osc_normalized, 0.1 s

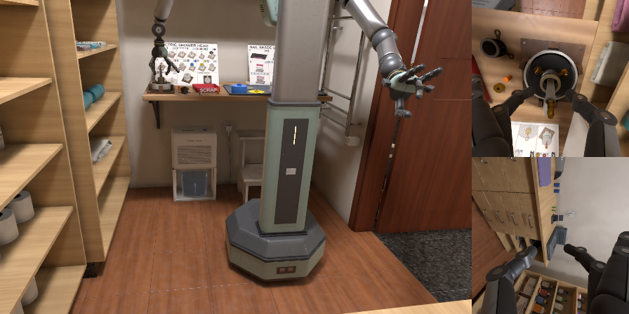R -694 -149 1046, -92 25 -30, -32 -6 95, 44, tips 0 -31 145, 23 102 129, 0 30 147, -23 102 129. L 481 632 971, 0 0 -100, -4 100 0, 50, tips 0 35 145, 23 -101 130, 0 -33 147, -23 -102 130. Base. Camera -1508 470 1220, 92 -14 -37, -14 -99 4

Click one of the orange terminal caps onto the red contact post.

[0.000, 0.000, 0.000, 0.000, 0.000, 0.000, 0.30, 0.000, 0.000, 0.000, 0.000, 0.000, 0.000, 0.000, 0.000, 0.000, 0.000, 0.000, 0.000, 0.000, 0.000, 0.087, 0.000, 0.000, 0.000, 0.20, 0.000, 0.000, 0.000, 0.000, 0.000, 0.000, 0.000, 0.000, 0.000, 0.000, 0.000, 0.000, 0.000, 0.000, 0.000]
